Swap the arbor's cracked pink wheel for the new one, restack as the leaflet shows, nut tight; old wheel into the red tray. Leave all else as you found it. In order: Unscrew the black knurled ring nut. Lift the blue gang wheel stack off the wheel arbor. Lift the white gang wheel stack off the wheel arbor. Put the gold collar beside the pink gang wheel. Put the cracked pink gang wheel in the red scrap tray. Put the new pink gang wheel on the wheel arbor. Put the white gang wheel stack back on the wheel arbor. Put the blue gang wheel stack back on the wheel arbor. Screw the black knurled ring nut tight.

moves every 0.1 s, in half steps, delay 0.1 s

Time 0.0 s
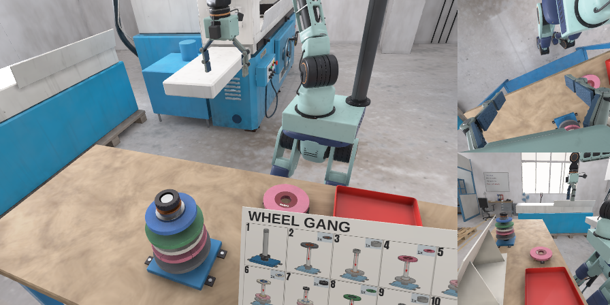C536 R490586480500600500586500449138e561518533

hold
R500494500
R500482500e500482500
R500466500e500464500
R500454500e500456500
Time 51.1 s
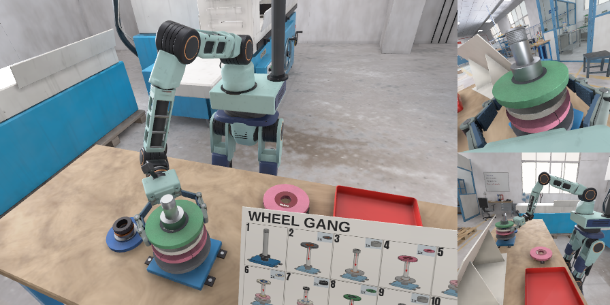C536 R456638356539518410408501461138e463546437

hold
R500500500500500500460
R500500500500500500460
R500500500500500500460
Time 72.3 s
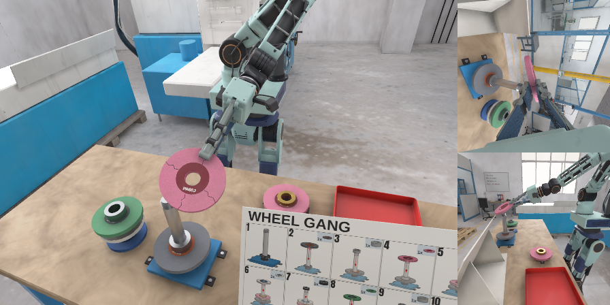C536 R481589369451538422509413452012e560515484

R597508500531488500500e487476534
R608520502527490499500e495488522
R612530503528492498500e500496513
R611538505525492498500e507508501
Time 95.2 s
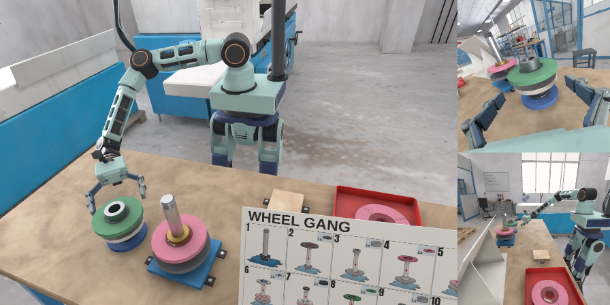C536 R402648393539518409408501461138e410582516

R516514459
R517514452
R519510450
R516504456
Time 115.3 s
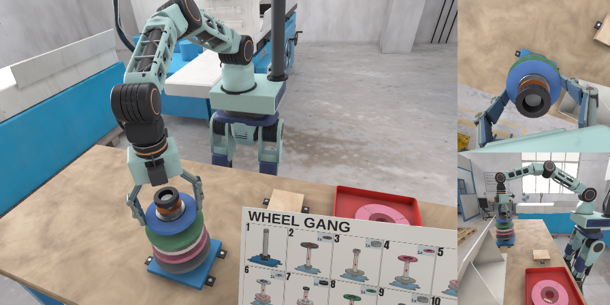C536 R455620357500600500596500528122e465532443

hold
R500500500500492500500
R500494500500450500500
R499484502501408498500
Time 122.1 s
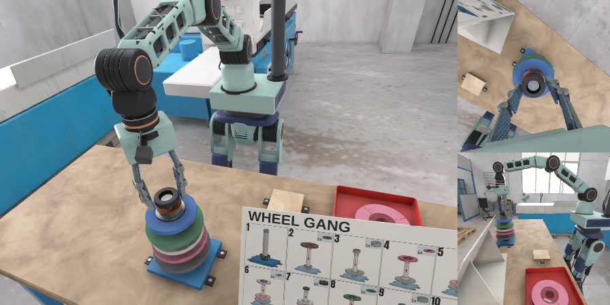C536 R455606357500600500412500453061e479527441

R500500500500382500500
R500500500500384500500
R500500500500384500500
R500500500503384500500
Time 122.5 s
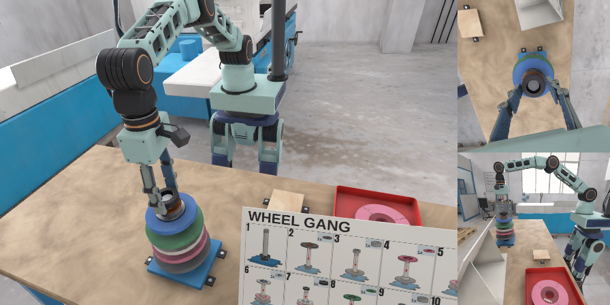C536 R455606357500600500480500402061e475527442

R500502500503384500500
R501500498500384500500
R500500500500384500500
R500498500501384498500
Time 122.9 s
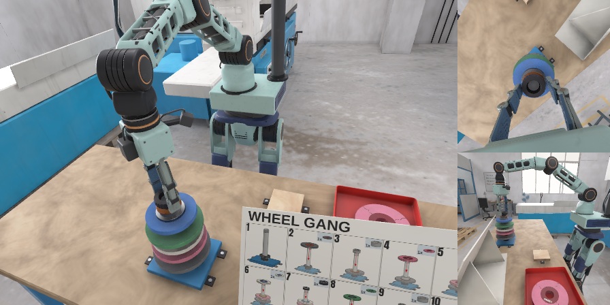C536 R455606357500600500571500429061e472528443

R500500500501384498500e478508505
R500502500500384500500
R502502501500384500500
R503500500500384500500
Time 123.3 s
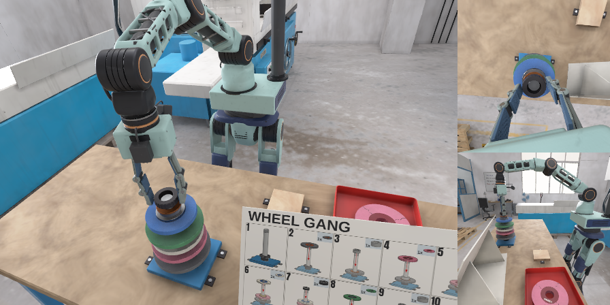C536 R455606357500600500600500509061e468529444

R500500500502384501500
R499500502502384501500
R500500500501384498500
R500502500501384498500e480514502
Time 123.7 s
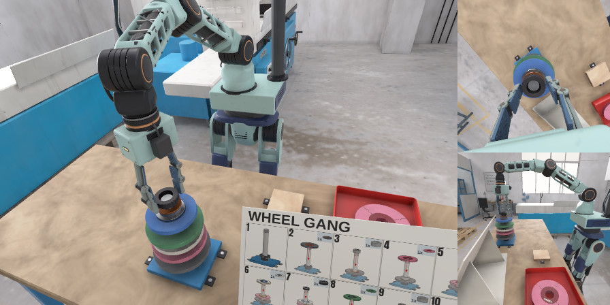C536 R455606357500600500557500582061e465530444

R500502500500384500500
R500500500500384500500
R500500500500384500500
R500500500500384500500
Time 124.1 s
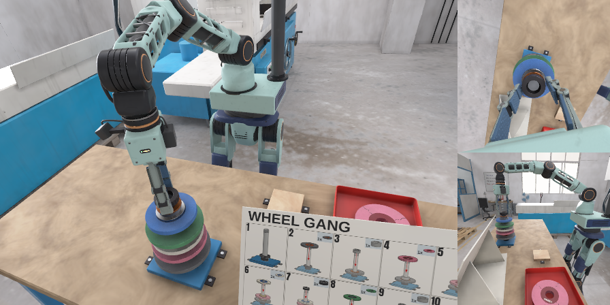C536 R455606357500600500473500596061e462532445

R500500500500392500500
R500500500500432500500
hold
R500500500500496500500
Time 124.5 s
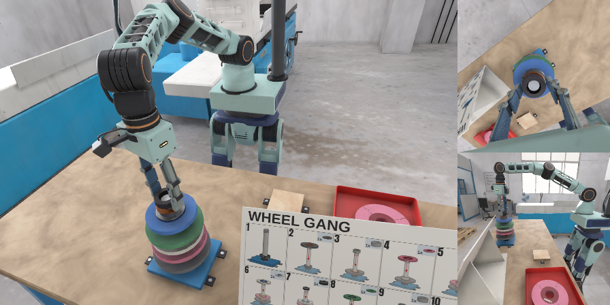C536 R455606357500600500422500562061e460534445

hold
hold
R500500500500452500500
R500500500502412501487e488514498
R500502500502434501500
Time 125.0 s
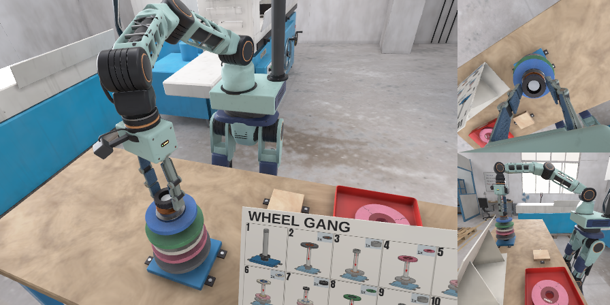C536 R455605357500600500414500550061e459534445

hold
hold
R500500500500508500500
R500500500500548500500
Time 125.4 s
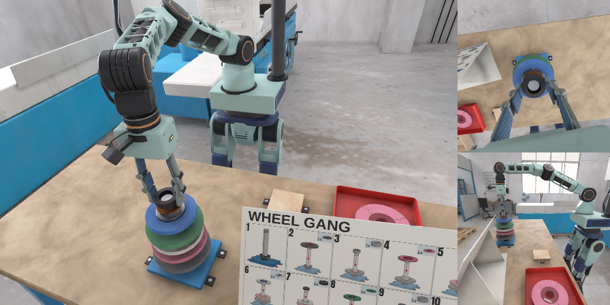C536 R455606357500600500403500523053e458536445

R500500500498592499500
R500500500498612499500
R500500500500616500500
R500500500500618500500
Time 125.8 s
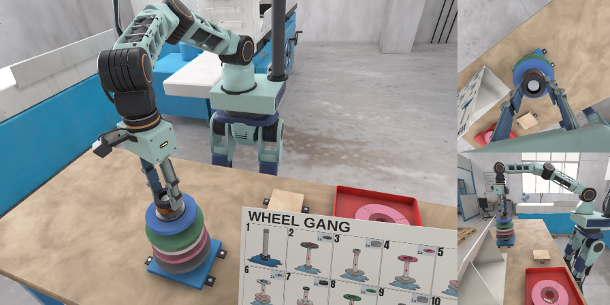C536 R455606357500600500430500572053e460534445

R500500500499616502500
R500500500499616502500
R500500500499618502500e507494501
R500500500497616500500
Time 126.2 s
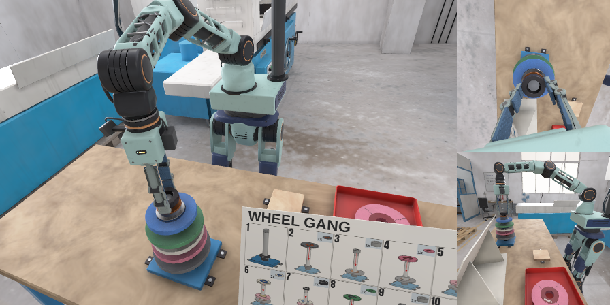C536 R455606357500600501511499599053e463532444

R499500502497618500500
R499500502499616502500
R500498500499616502500
R500498500499618502500
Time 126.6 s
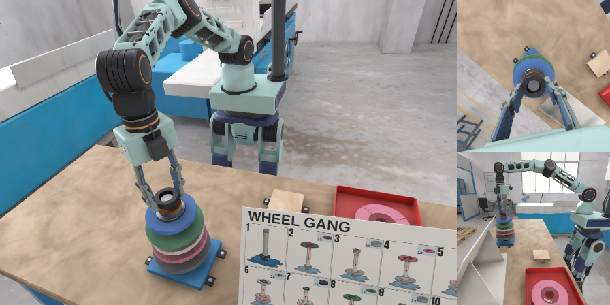C536 R455606357501600500577499564053e465530444

R500498500499614502500
R500498500500616503500
R500498500500618503500
R500498500499618502500
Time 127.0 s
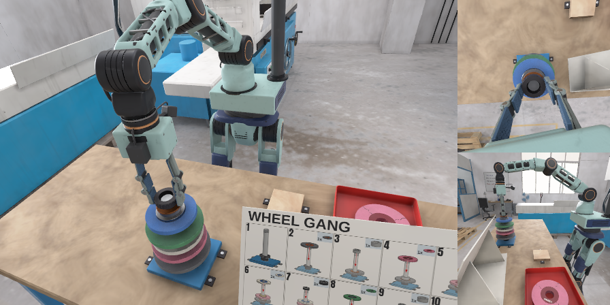C536 R455606357501600500596499472053e469529443

R500498500499618502500
R500498500500616500500e513498498
R500498500500614500500
R500498500500616500500
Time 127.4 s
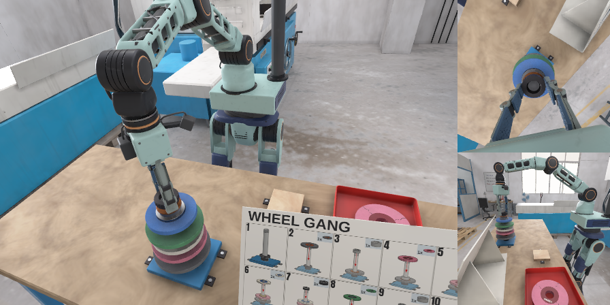C536 R455606357500600500540500408053e473527443

R500498500500618500500
R500498500500618500500
R500498500499616502500
R500498500499618502500
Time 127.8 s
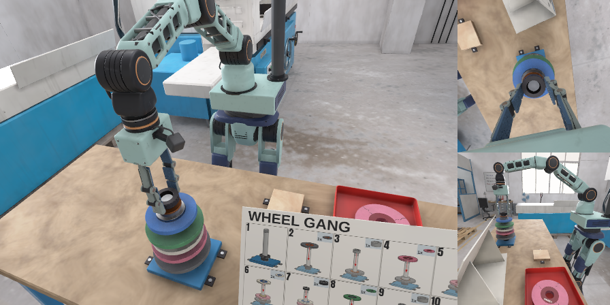C536 R455606357501600500465500406053e476527442

R501496498500616500500
R501496498500616500500e512500495
R500496500499608502510
R498496499499568502508
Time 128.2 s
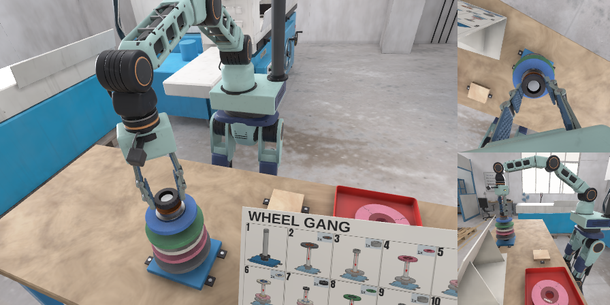C536 R455606357501600500402501478053e480527441

R500498500
hold
R500502500501492498500
R500500500501452498500
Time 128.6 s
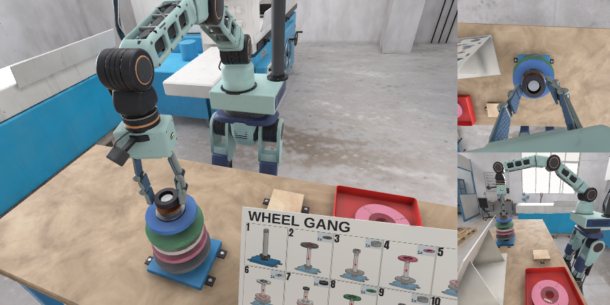C536 R455606357500600500400500508061e481526441

R499502502500408500500
R499500502500388500500
R500500500500384500500
R500502500502382501500
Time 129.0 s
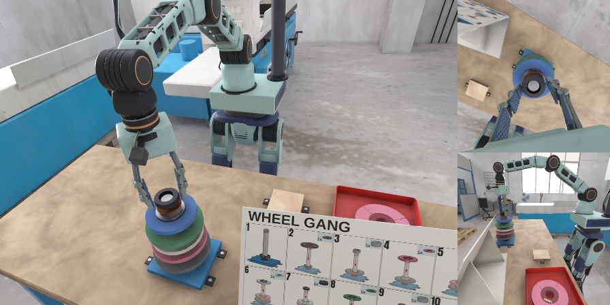C536 R455606357500600500412500453061e479526441

R500500500502382501500
R500500500500384500500
R500500500501384498500e476506506
R500500500501384498500
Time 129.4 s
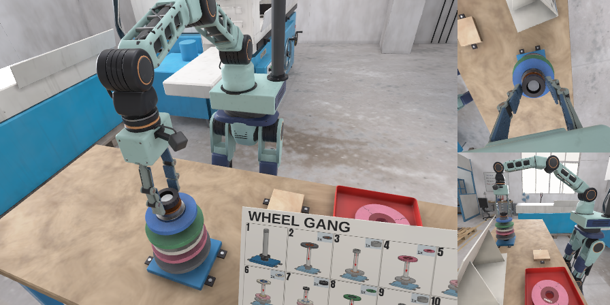C536 R455606357500600500480500402061e476527442

R500500500500384500500
R500500500500382500500
R500500500500382500500
R500502500501382498500
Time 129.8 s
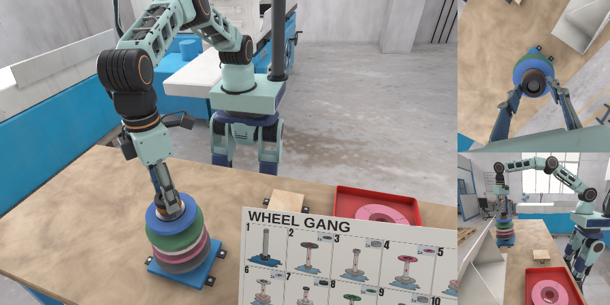C536 R455606357500600500553500415061e472527443

R500500500503384500500
R500500500502384501500
R500500500500384500500
R502500501500384500500e478506505
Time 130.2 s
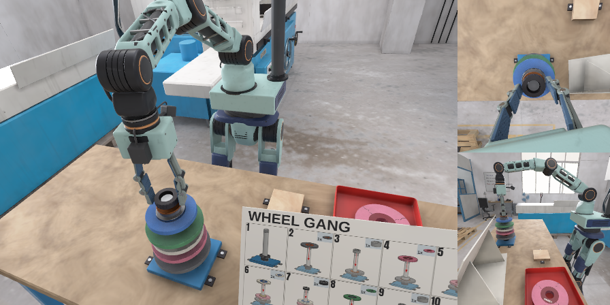C536 R455606357500600500600500498061e469529443

R500500500500384500500
R500500500501384498500
R500502500501384498500
R501502498500382500500
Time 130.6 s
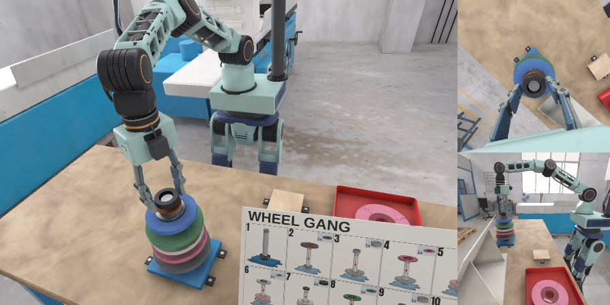C536 R455606357500600500574500568061e464531444

R500500500500384500500
R500500500500384500500
R500500500500384500500
R500500500502384501500
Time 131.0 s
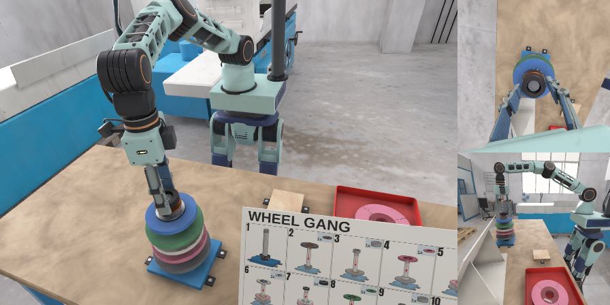C536 R455606357500600500484500599061e462532445

R500500500500392500500e484514500
R500500500500432500500
R499502502500476500500
hold
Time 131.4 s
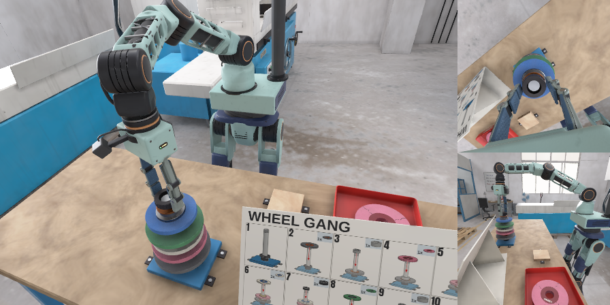C536 R455606357500600500423500563061e459535445

hold
R500500500500452500500
R500500500500412500487
R500500500500434500500
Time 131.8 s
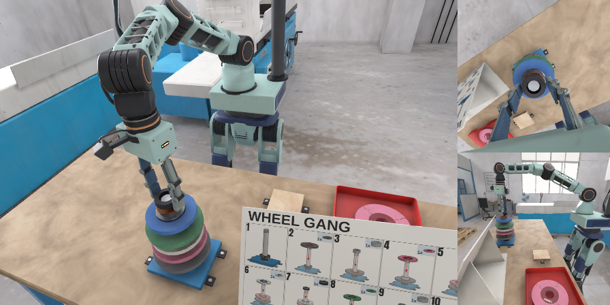C536 R455606357500600500414500550061e459535445

hold
hold
R500500500500508500500
R500500500500548500495
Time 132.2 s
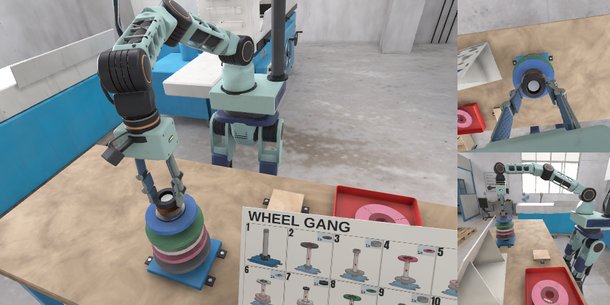C536 R455606357500600500403500523053e458535445

R500500500500592500500
R500500500500614500500
R500500500500616500500e510494498
R500500500500616500500
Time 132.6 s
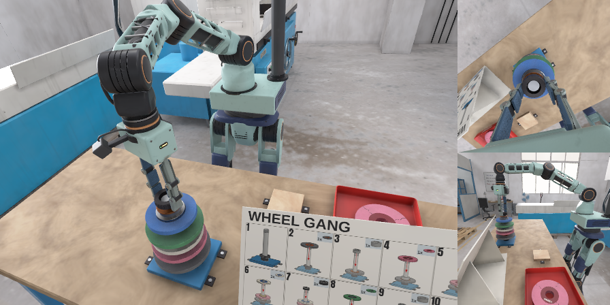C536 R455606357500600500431500572053e460534445

R500500500500618500500
R500500500499618502500
R500500500499616502500
R500500500499616502500
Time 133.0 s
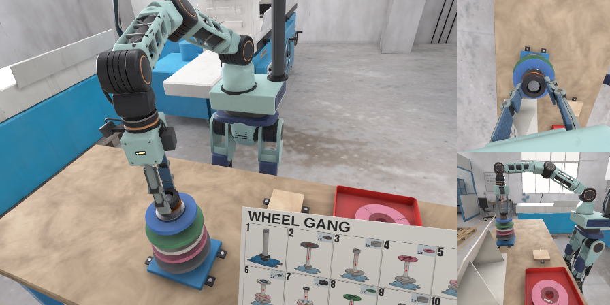C536 R455606357500600500511500599053e463532444

R500498500499616502500
R500498500499616502500e508492499
R500498500499616502500
R500498500499614502500
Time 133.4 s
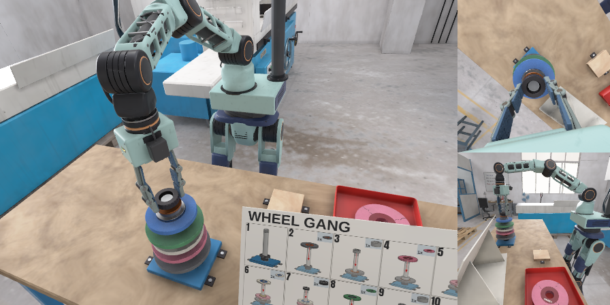C536 R455606357500600501577499564053e466531444

R500498500499614502500
R500498500499616502500
R500498500499616502500
R500498500499616502500
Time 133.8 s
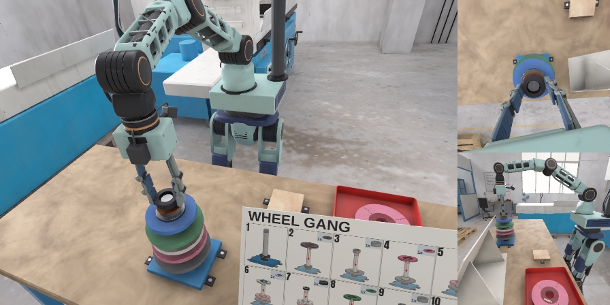C536 R455606357501600500598499482053e469529443

R500498500500616503500
R500498500500618503500
R500498500500618500500
R500498500500616500500
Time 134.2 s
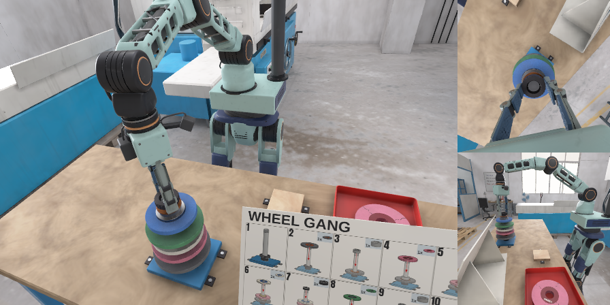C536 R455607357500600500539500408053e473527443

R500498500500616500500e513500498
R500498500500616503500
R500496500500616503500
R500496500500616500500
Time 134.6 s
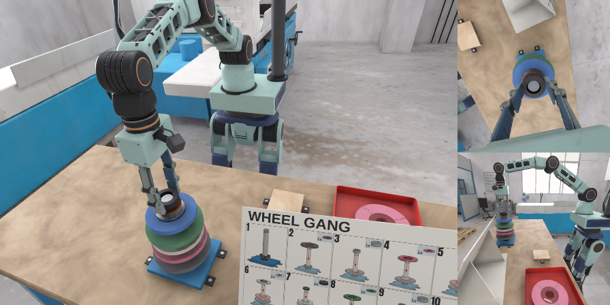C536 R455607357500600500454500411053e476527442

R500496500500616500500
R500496500499618502500
R500496500499608502510
R500496500499566502508
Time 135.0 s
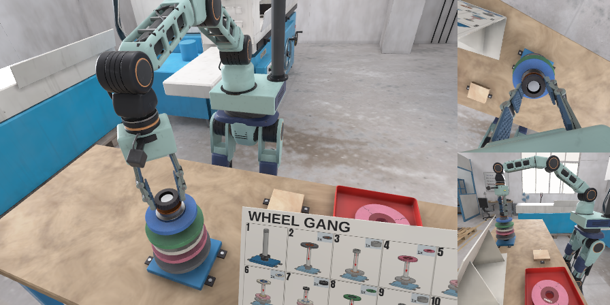C536 R455607357500600500405500467053e480527441

R500498500500524500500
hold
R499504502500492500500
R502502501500452500500
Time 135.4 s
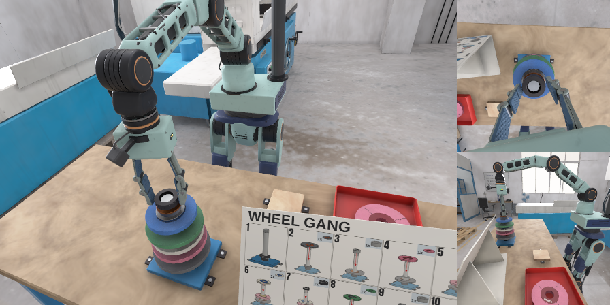C536 R455606357500600500400500508061e481527440

R500500500502408501500
R498500499502388501500e478500505
R500500500500384500500
R499500502500384500500
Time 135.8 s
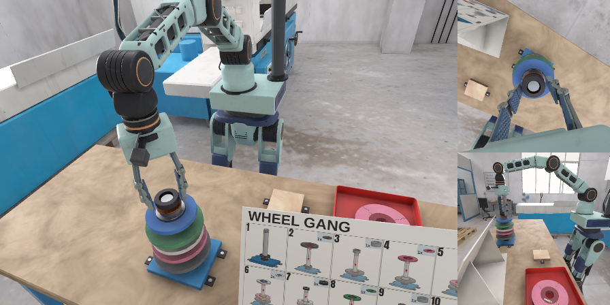C536 R455606357500600500412500452061e479527441

R500500500501384498500
R501502498501384498500
R499502502500384500500
R502500501500384500500
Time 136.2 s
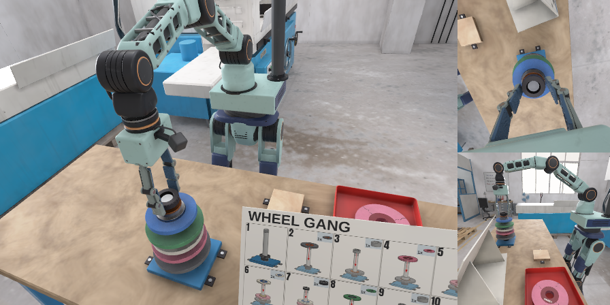C536 R455606357500600500480500402061e475527442

R500498500500384500500
R500500500500382500500
R499500502502384501500
R500500500503384500500e480514502
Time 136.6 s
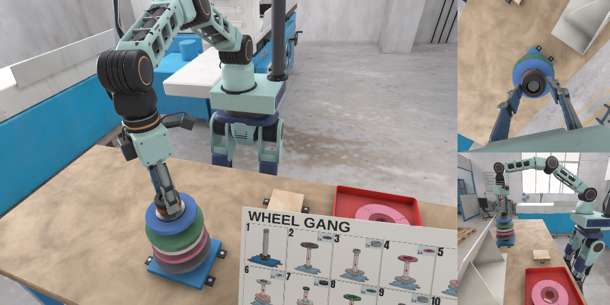C536 R455606357500600500553500415061e472527443

R501502498501384498500
R500502500501382498500
R500500500500382500500
R500500500500382500500
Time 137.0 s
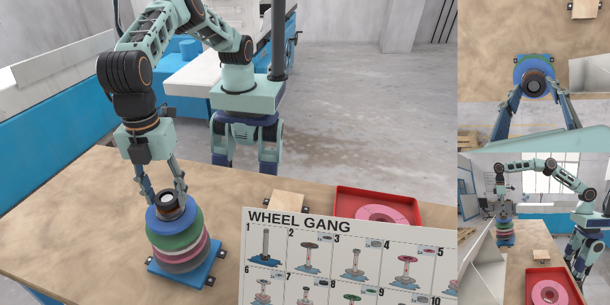C536 R455606357500600500600500497061e468529444

R500500500500382500500
R500500500500384500500
R500500500502386501500
R500502500502384501500e482514500
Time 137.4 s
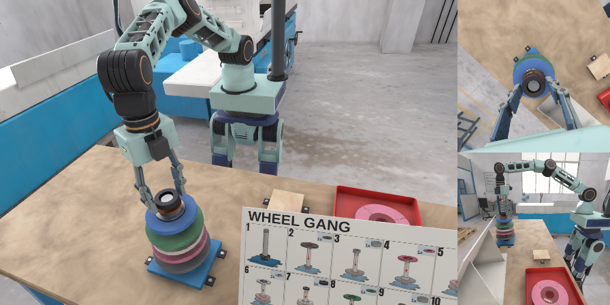C536 R455606357500600500573500568061e465530444

R501500498501384498500
R499500502501382498500
R500500500500384500500
R500500500500386500500
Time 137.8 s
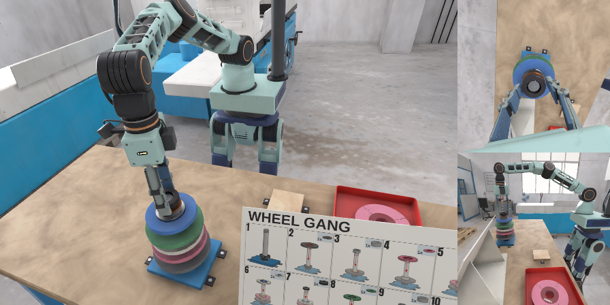C536 R455606357500600500495500600061e461533444

R500500500500392500500
R500502500500432500500
R502500501500476500500
hold
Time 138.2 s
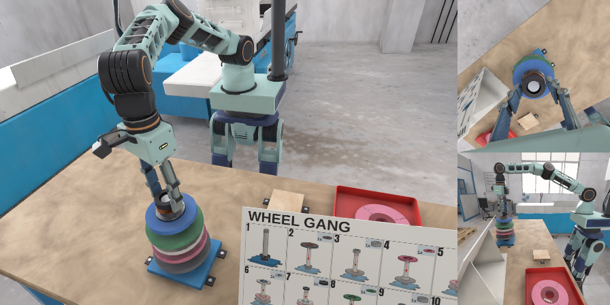C536 R455606357500600500423500563061e459534445

hold
R500500500500452500500
R500502500500410500487
R498502499500434500500
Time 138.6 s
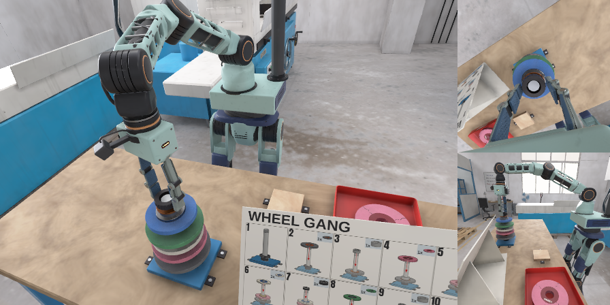C536 R455606357500600500419500559061e459534445

hold
R500498500500496500500
R500498500500508500500
R500498500500548500500e501502498
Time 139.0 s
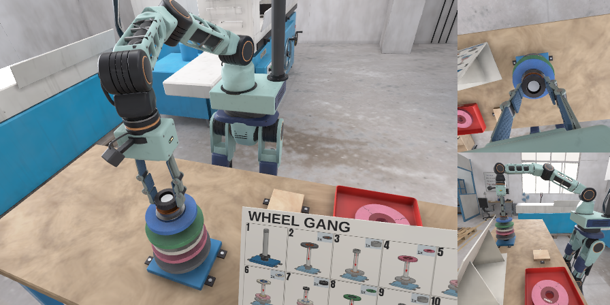C536 R455606357500600500403500523053e458535445

R500498500500592500500
R500498500500614500500
R500498500500618500500
R500498500499618502500
